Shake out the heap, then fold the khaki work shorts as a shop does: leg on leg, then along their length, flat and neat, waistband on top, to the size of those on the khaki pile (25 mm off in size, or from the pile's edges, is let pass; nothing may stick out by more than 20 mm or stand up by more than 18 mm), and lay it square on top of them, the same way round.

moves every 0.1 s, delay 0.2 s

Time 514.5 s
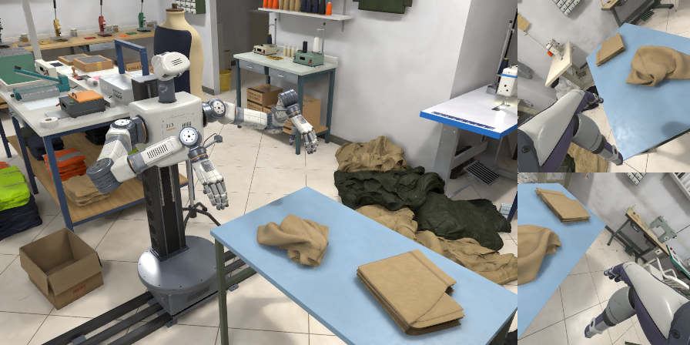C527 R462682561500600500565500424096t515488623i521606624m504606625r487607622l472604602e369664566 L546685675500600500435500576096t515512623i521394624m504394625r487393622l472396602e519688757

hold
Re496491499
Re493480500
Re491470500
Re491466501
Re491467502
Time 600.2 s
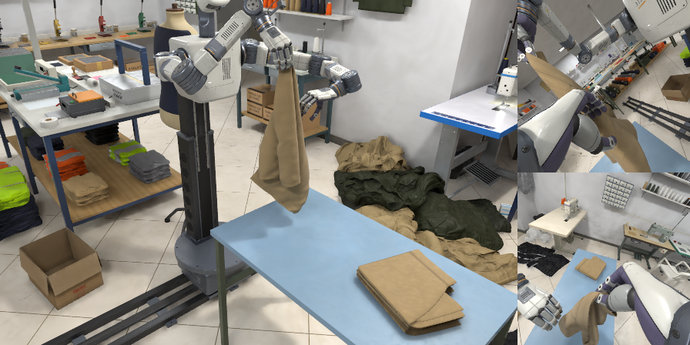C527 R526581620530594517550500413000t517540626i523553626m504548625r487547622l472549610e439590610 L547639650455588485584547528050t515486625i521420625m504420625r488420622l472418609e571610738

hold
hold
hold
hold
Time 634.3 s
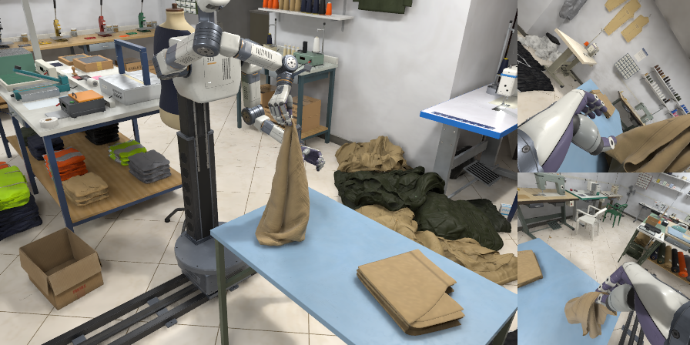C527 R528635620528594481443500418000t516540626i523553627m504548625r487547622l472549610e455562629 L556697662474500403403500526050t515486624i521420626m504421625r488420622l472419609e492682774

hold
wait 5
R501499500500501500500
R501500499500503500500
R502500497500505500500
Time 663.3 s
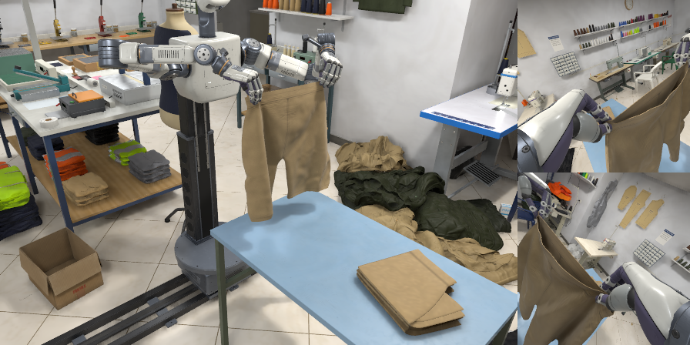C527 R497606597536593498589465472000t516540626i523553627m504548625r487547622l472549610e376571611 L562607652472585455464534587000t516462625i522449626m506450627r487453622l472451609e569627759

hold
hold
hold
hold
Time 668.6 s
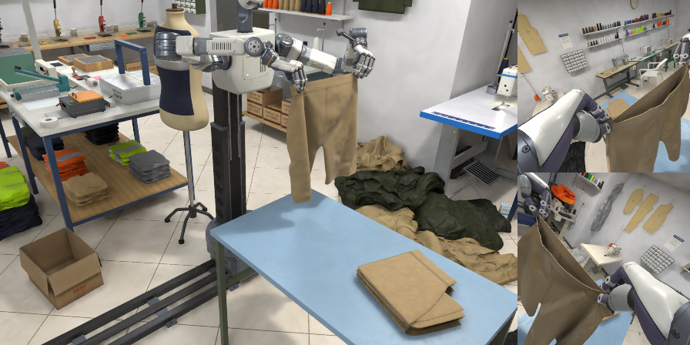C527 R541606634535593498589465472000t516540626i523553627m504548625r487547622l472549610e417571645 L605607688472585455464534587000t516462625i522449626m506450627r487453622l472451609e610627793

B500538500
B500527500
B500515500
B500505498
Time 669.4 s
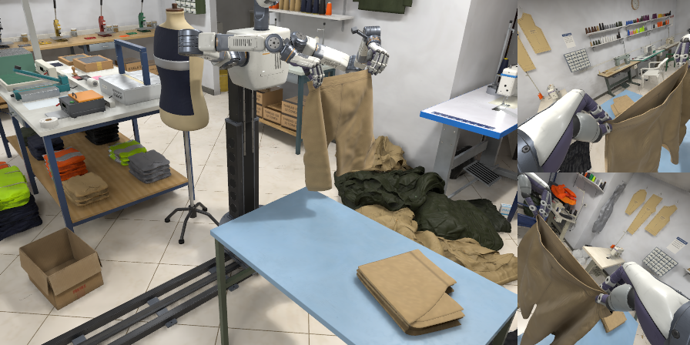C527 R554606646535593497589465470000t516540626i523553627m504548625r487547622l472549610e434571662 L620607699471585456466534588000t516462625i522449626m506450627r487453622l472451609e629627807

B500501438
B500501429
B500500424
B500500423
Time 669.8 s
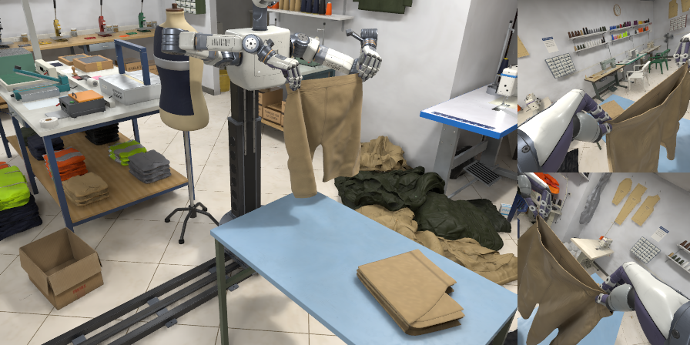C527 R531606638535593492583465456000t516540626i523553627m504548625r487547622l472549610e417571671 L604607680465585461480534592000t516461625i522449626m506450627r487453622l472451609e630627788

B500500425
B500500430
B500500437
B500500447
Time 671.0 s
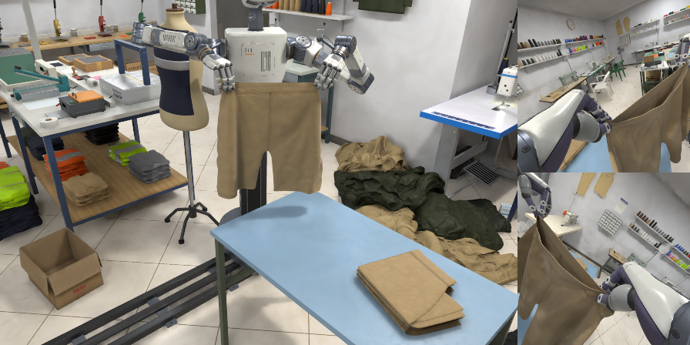C527 R473606635529593479561465428000t516540626i523553627m504548625r487547622l472549610e378571712 L557607647453585477516534593000t516461625i522449626m506450627r487453622l472451609e619627734

R499499500 L499500500
hold
hold
hold
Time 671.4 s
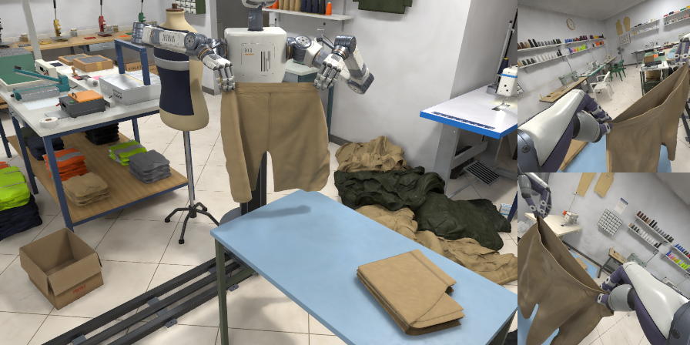C527 R473606635529593479561465428000t516540626i523553627m504548625r487547622l472549610e378571711 L556607647453585477516534593000t516461625i522449626m506450627r487453622l472451609e619627734

hold
hold
hold
hold
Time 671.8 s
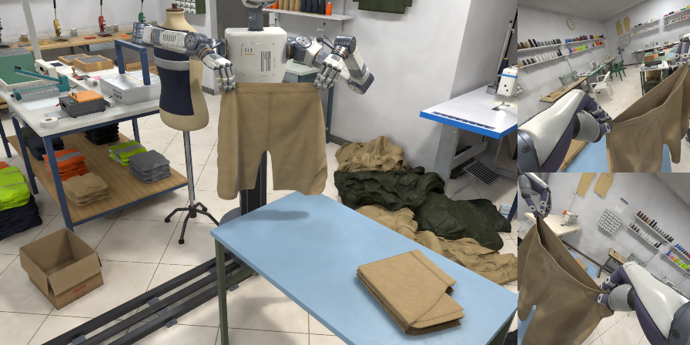C527 R473606635529594479561466428000t516540626i523553627m504548625r487547622l472549610e378571711 L556607647453585477516534593000t516461625i522449626m506450627r487453622l472451609e619627734

hold
hold
hold
hold
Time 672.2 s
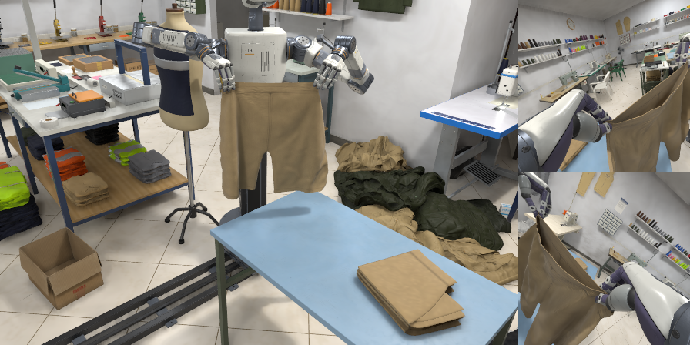C527 R473606635529594479561466428000t516540626i523553627m504548625r487547622l472549610e378571711 L556607647453585477516534593000t516461625i522449626m506450627r487453622l472451609e619627734

hold
hold
hold
hold
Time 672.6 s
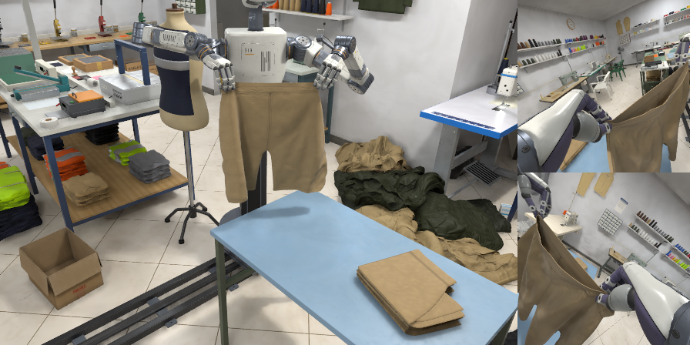C527 R473606635529594479561466428000t516540626i523553627m504548625r487547622l472549610e378571711 L556607647453585477516534593000t516461625i522449626m506450627r487453622l472451609e619627734

hold
hold
hold
hold
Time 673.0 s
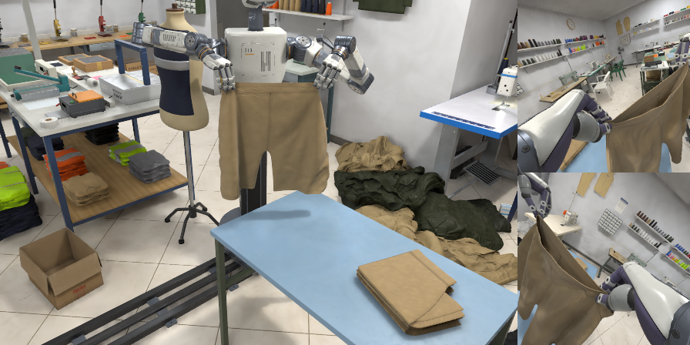C527 R473606635529594479561466428000t516540626i523553627m504548625r487547622l472549610e378571711 L556607647453585477516534593000t516461625i522449626m506450627r487453622l472451609e619627734

hold
hold
hold
hold
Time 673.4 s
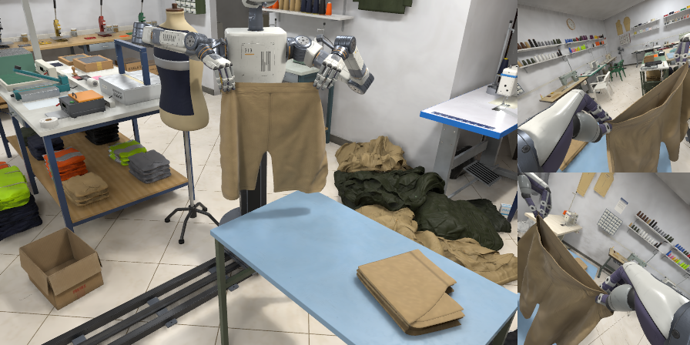C527 R473606635529594479561466428000t516540626i523553627m504548625r487547622l472549610e378571711 L556607647453585477516534593000t516461625i522449626m506450627r487453622l472451609e619627734

hold
hold
hold
hold
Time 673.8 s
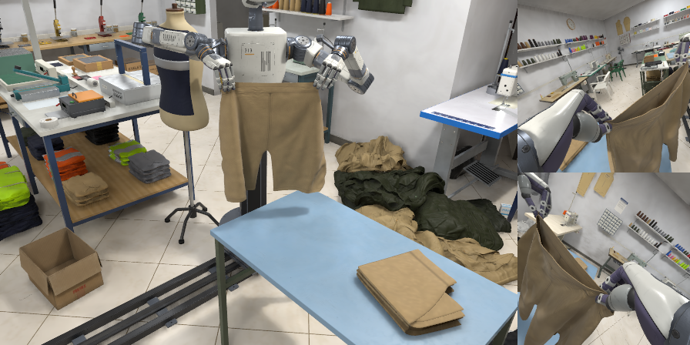C527 R473606635529594479561466428000t516540626i523553627m504548625r487547622l472549610e378571711 L556607647453585477516534593000t516461625i522449626m506450627r487453622l472451609e619627734

hold
hold
hold
hold
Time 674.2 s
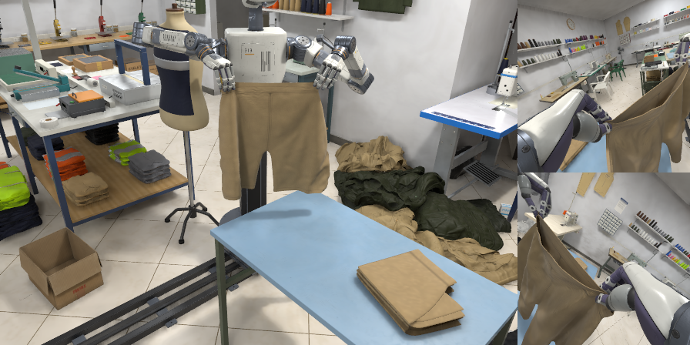C527 R473606635529594479561466428000t516540626i523553627m504548625r487547622l472549610e378571711 L556607647453585477516534593000t516461625i522449626m506450627r487453622l472451609e619627734

hold
hold
hold
hold
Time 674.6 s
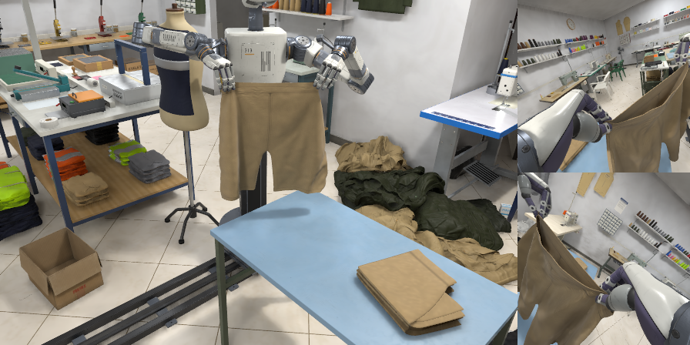C527 R473606635529594479561466428000t516540626i523553627m504548625r487547622l472549610e378571711 L556607647453585477516534593000t516461625i522449626m506450627r487453622l472451609e619627734

hold
hold
hold
hold
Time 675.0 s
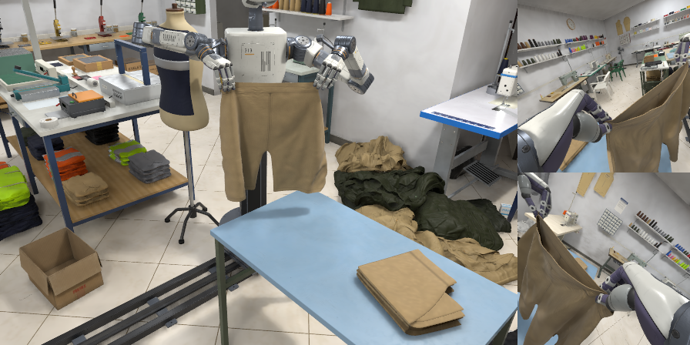C527 R473606635529594479561466428000t516540626i523553627m504548625r487547622l472549610e378571711 L556607647453585477516534593000t516461625i522449626m506450627r487453622l472451609e619627734

hold
hold
hold
hold
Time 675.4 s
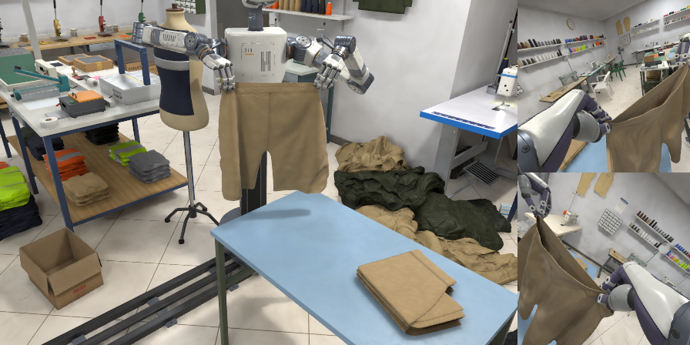C527 R473606635529594479561466428000t516540626i523553627m504548625r487547622l472549610e378571711 L556607647453585477516534593000t516461625i522449626m506450627r487453622l472451609e619627734

hold
hold
hold
hold
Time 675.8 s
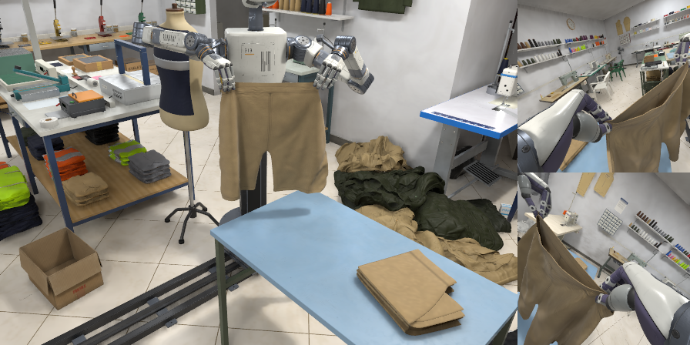C527 R473606635529594479561466428000t516540626i523553627m504548625r487547622l472549610e378571711 L556607647453585477516534593000t516461625i522449626m506450627r487453622l472451609e619627734

R500500501e497513497
Re496520495
Re496524494
Re498522494
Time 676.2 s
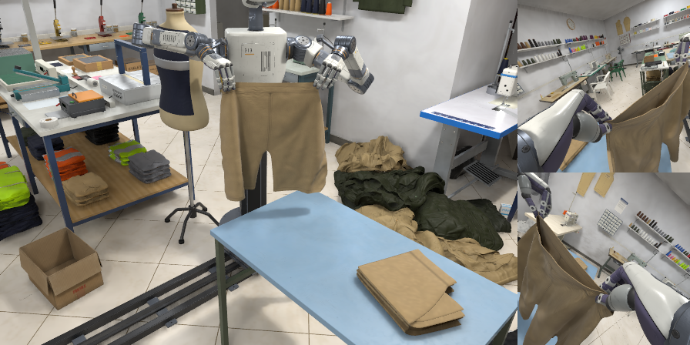C527 R473606635529594479561466428000t516540626i523553627m504548625r487547622l472549610e378572711 L556607647453585477516534593000t516461625i522449626m506450627r487453622l472451609e619627734

Re498521495
Re498523495 L501499501
Re499521495
R501499501e500519495 L502499500
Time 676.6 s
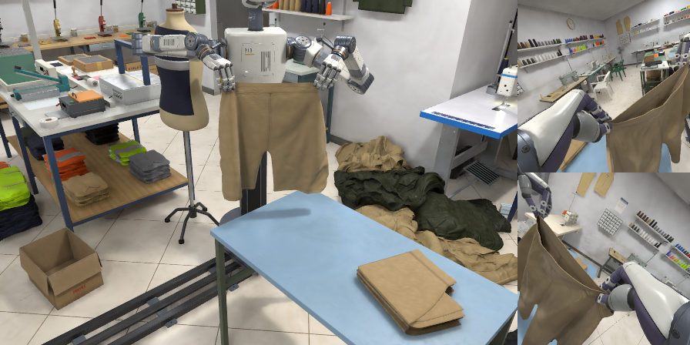C527 R473606635529594479561466428000t516540626i523553627m504548625r487547622l472549610e377581709 L556607647453585477516534593000t516461625i522449626m506450627r487453622l472451609e619627734

R504499504501501499500e502509496 L506500500501501498500
R509500508503503499500 L511500499501503497500
R514501512505505499500 L516500499502504495500
R519501515506506499500 L521500498503504493500
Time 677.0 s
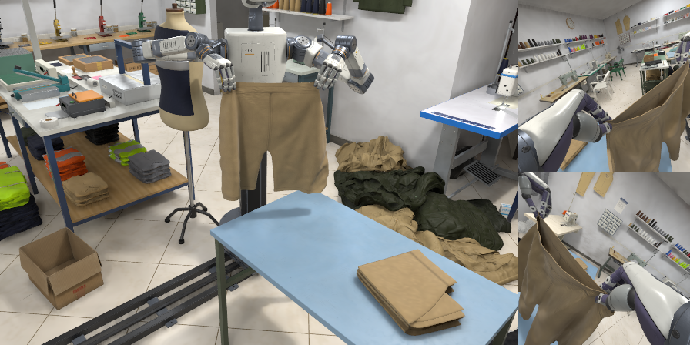C527 R474606636529593480560466427000t516540626i523553627m504548625r487547622l472549610e377588707 L557607647454586478517533593000t516461625i522449626m506450627r487453622l472451609e620627734

R523501518507507498500 L525501497504505491500
R526502521508508498500 L527501496504506490500
R527502522509509498500 L527502496504506490500
R527502522509509498500 L527501496504506490500
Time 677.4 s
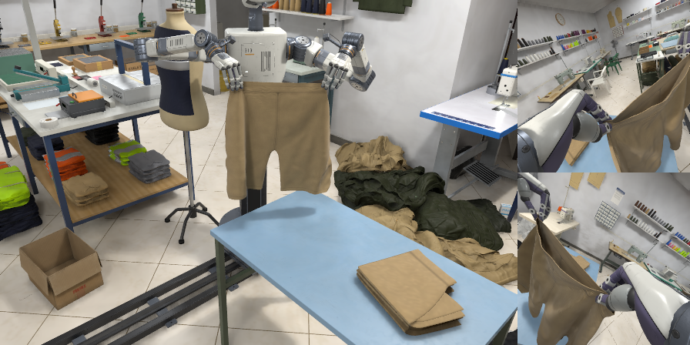C527 R481607642530594485553471420000t516540626i523553627m504548625r487547622l472549610e380586704 L565608646461591484525528593000t516461624i522449626m506450627r487453622l472451609e621624733

R528502522509509498500 L527501497504506490500
R528502521509509498500 L526501497504506490500
R527502521509508498500e521487486 L525502497504506490500
R527502521508508498500 L525502496504506490500
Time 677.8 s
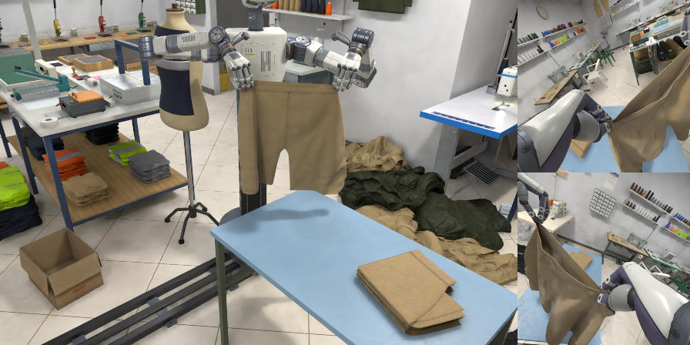C527 R490608649530595492543479412000t516540626i523553627m504548625r487547622l472549610e386583698 L574608645470595491535520592000t516460624i522448626m506450627r487453622l472451609e621619731

R527502521508508498500 L524501496504506490500
R528502521508508498500 L523501497504506489500
R528501521509508498500 L523501497504506489500
R528502521509509498500 L523502497504505490500
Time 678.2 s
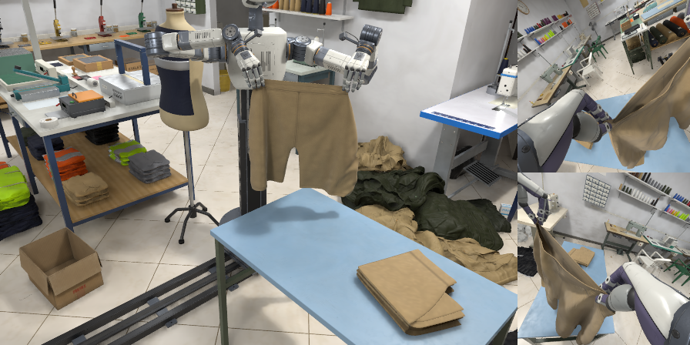C527 R502609659533594499531488406000t516540626i523553627m504548625r487547622l472549610e395578693 L585609644483599498545509589000t516460624i522448626m506450627r487453622l472451609e620614729

R528502520509509498500 L523502497504505490500
R528502520508508498500 L522502497504505490500
R529502520508508498500 L521501497504506490500
R529502521508508498500 L521502497504506490500
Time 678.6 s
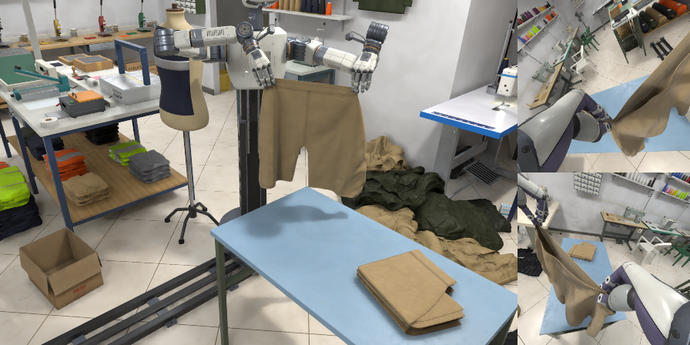C527 R512610665535593505521497402000t516540626i523553627m504548625r487547622l472549610e406575687 L593610643495600504551499586000t516460624i522448626m506449627r487453622l472451609e619610726

R529502520509508498500 L520502497504506490500
R528502519508508498500e533491494 L520502497503505490500
R528502519508507498500e532492495 L519502497503505490500
R529502520508507498500e534493496 L519502498503505490500
